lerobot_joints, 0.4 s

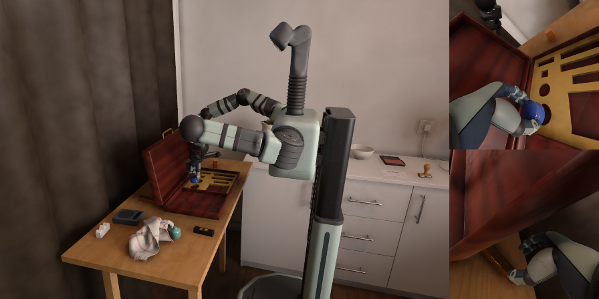R joints 111 37 36 69 14 -24 -73, 641 -275 76, 1 0 -100, 81 59 1, 40, tips 13 13 104, 20 66 105, 5 66 105, -8 34 56. L joints 105 15 66 104 40 16 -48, 477 -53 70, -2 0 -100, -71 70 1, 37, tips 13 -14 104, 20 -62 105, 5 -64 105, -8 -35 47. Torso joints 719. Base. Camera 52 1067 637, 23 -91 -34, -97 -25 1
{"right_j1.pos": 110.5, "right_j2.pos": 36.5, "right_j3.pos": 36.0, "right_j4.pos": 69.1, "right_j5.pos": 13.8, "right_j6.pos": -24.0, "right_j7.pos": -73.1, "right_grip.pos": 50, "right_thumb_x.pos": 12.8, "right_thumb_y.pos": 12.8, "right_thumb_z.pos": 104.4, "right_index_x.pos": 20.1, "right_index_y.pos": 65.7, "right_index_z.pos": 105.4, "right_middle_x.pos": 5.4, "right_middle_y.pos": 66.1, "right_middle_z.pos": 105.1, "right_ring_x.pos": -8.4, "right_ring_y.pos": 33.7, "right_ring_z.pos": 55.9, "left_j1.pos": 104.6, "left_j2.pos": 14.7, "left_j3.pos": 65.9, "left_j4.pos": 103.9, "left_j5.pos": 39.7, "left_j6.pos": 15.8, "left_j7.pos": -48.2, "left_grip.pos": 46, "left_thumb_x.pos": 12.6, "left_thumb_y.pos": -13.7, "left_thumb_z.pos": 104.3, "left_index_x.pos": 19.8, "left_index_y.pos": -61.9, "left_index_z.pos": 105.4, "left_middle_x.pos": 5.3, "left_middle_y.pos": -64.1, "left_middle_z.pos": 104.9, "left_ring_x.pos": -8.2, "left_ring_y.pos": -35.3, "left_ring_z.pos": 46.9, "t1.pos": 718.9, "forward.pos": 0.0, "left.pos": 0.0, "turn_left.pos": 0.0}

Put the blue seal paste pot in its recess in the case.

{"right_j1.pos": 110.6, "right_j2.pos": 36.6, "right_j3.pos": 36.0, "right_j4.pos": 69.2, "right_j5.pos": 13.8, "right_j6.pos": -24.0, "right_j7.pos": -73.1, "right_grip.pos": 50, "right_thumb_x.pos": 13.0, "right_thumb_y.pos": 13.1, "right_thumb_z.pos": 104.7, "right_index_x.pos": 19.9, "right_index_y.pos": 66.2, "right_index_z.pos": 105.4, "right_middle_x.pos": 5.3, "right_middle_y.pos": 66.1, "right_middle_z.pos": 105.0, "right_ring_x.pos": -8.3, "right_ring_y.pos": 33.7, "right_ring_z.pos": 56.0, "left_j1.pos": 101.9, "left_j2.pos": 13.4, "left_j3.pos": 64.0, "left_j4.pos": 102.1, "left_j5.pos": 37.1, "left_j6.pos": 17.8, "left_j7.pos": -49.9, "left_grip.pos": 27, "left_thumb_x.pos": 13.4, "left_thumb_y.pos": -25.2, "left_thumb_z.pos": 102.4, "left_index_x.pos": 19.1, "left_index_y.pos": -54.9, "left_index_z.pos": 104.2, "left_middle_x.pos": 5.3, "left_middle_y.pos": -59.2, "left_middle_z.pos": 103.8, "left_ring_x.pos": -8.2, "left_ring_y.pos": -34.9, "left_ring_z.pos": 47.2, "t1.pos": 719.0, "forward.pos": 0.0, "left.pos": 0.0, "turn_left.pos": 0.0}
